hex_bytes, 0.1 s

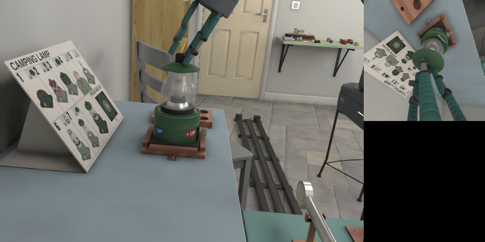R 11 149 924, -46 89 -1, 88 46 6, 42. Camera 406, 2 34 94, 100 -7 0

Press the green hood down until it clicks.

8008008007607FE7FDAB7
